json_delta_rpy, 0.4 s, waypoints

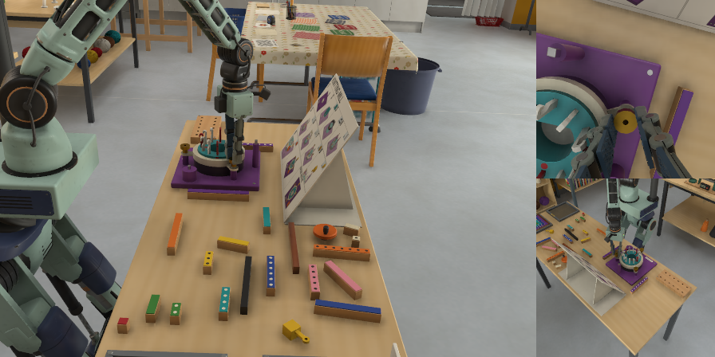R 426 278 94, 0 0 -100, 49 -87 0, 25. Base. Camera 497 -1003 686, 2 89 -46, 100 0 4

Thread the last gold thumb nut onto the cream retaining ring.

{"arm": {"position": {"x": 1.0, "y": -0.9, "z": -0.8}, "rotation": {"roll": -0.3, "pitch": 0.0, "yaw": -49.4}, "grip": 0.12}, "base": {"forward": 0.0, "left": 0.1, "turn_left": 0.0}}
